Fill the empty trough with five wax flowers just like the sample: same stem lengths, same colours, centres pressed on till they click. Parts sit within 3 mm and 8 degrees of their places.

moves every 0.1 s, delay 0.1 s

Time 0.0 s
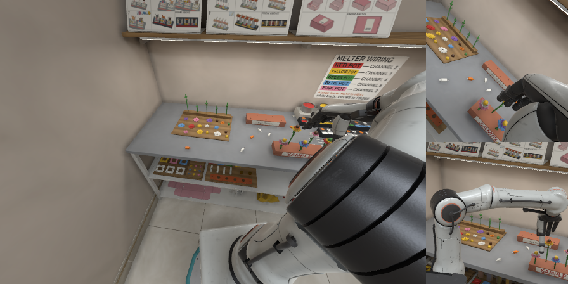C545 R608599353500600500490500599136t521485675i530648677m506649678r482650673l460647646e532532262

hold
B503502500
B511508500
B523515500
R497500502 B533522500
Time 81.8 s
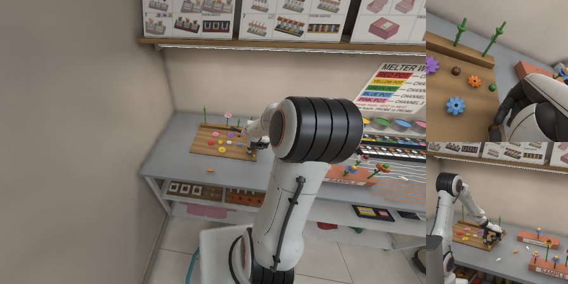C545 R564668399500600500566500575002t524548655i526581657m509562605r486557594l470556584e537537293

Rr500500496
Rt501509497i502492497m500500495r500500496l501501496
Rm500500495r500500496
Rt501509496r500501496l501501497
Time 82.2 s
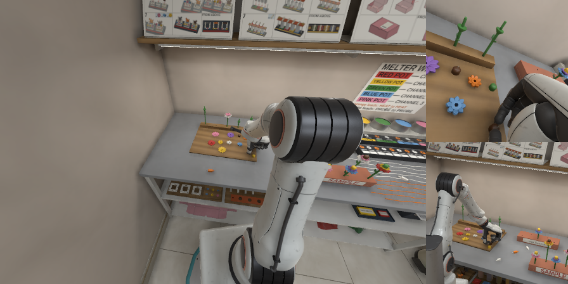C545 R564668399500600500566500575002t525548655i526581657m509561599r486557588l470556579e537537293

Ri501492496m500500496r500501496l500501497
Rm500500496r500501496l500501497
hold
Rm500501496r499501496l500501497
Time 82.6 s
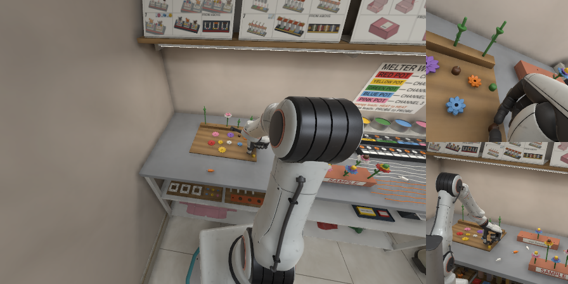C545 R563668399500600500566500575002t525548655i526581658m509561593r486558583l470558575e537537293

hold
R500500500
Rm500502498r500502498l500501499
hold
hold
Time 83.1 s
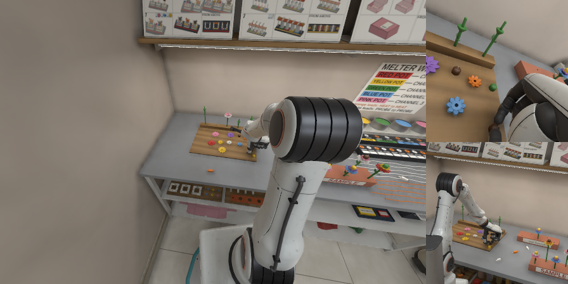C545 R563668399500600500566500575003t525548655i526581657m509563590r486559580l469559573e537537293

R500488501
R498476504
R491471513500499500500
R484473523500498500500
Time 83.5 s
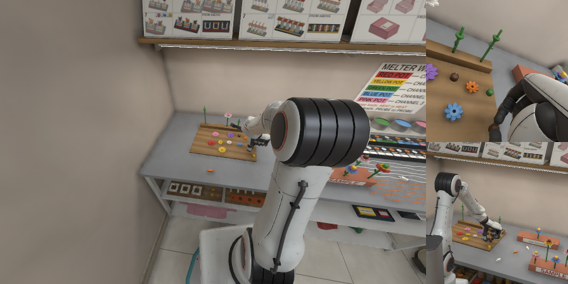C545 R563662401500600500566500575003t525548655i526581658m509564589r486560579l469560572e537536291

R478476533500498500500
R475476538500498500500
R474473540500498500500
R475472538500498501500
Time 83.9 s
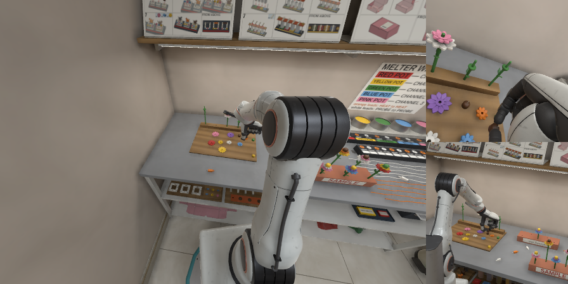C545 R553651416501600500564500577003t525548655i526581658m509564589r486560579l469560572e535538295

R475472538501497501500
R474474539501497500500
R474473540501497500500
R475474539
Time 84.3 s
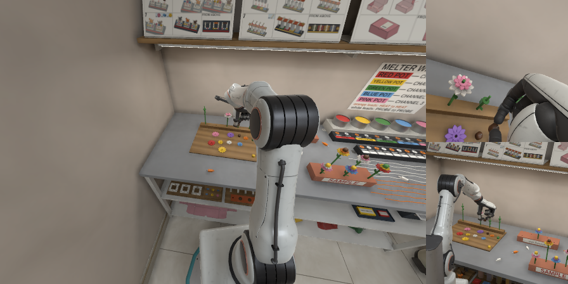C545 R542639433500600499561500579003t525548655i526581658m509564589r486560579l469560572e532542304

R476473537501498501500
R478476534501498500500
R482481527501498500500
R488488518
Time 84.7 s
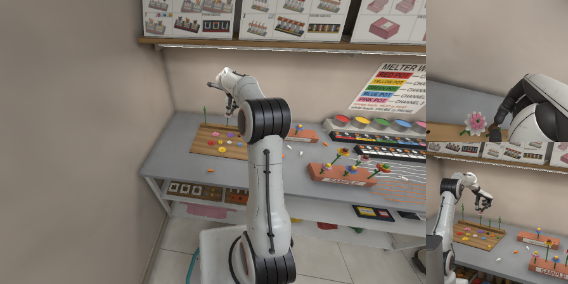C545 R532629449500600499559500581003t525548655i526581658m509564589r486560579l469560572e528550316

R494492511
R497495506
R498497502501499500500
hold
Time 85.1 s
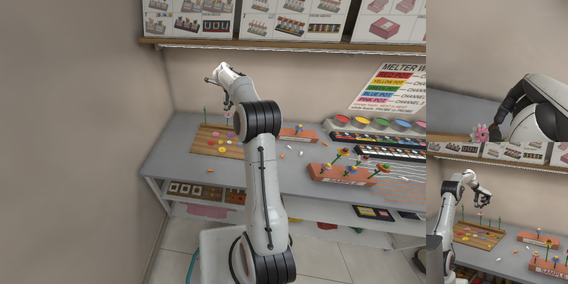C545 R529626454500600500558500582003t525548655i526581658m509564589r486560579l469560572e526554321

R500499500
hold
hold
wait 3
R500507498
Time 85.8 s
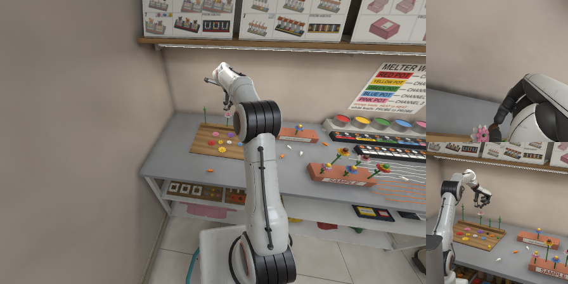C545 R529626454500600500558500582003t525548655i526581658m509564589r486560579l469560572e526554321

R500514497
R500515498
R500511499
R500509499
